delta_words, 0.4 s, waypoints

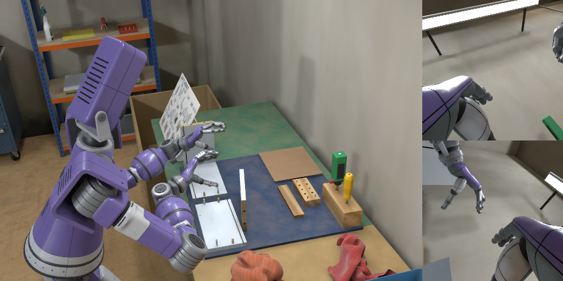R -48 944 1461, 93 28 25, 1 -68 73, 92, tips 15 -7 124, 21 99 126, 4 101 125, -13 101 122. L -26 943 1670, 96 24 -16, -24 97 4, 96, tips 15 13 123, 21 -104 125, 4 -106 125, -13 -107 122. Base. Camera 1999, -3 49 87, 100 6 0

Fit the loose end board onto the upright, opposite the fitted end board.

R right 15 down 9 near 22 tipaway 9 cw 3 tipleft 14 close 34t500519500i500485500m500481500r500482500 L right 0 close 1t501500500i500498499m500500500r500500500
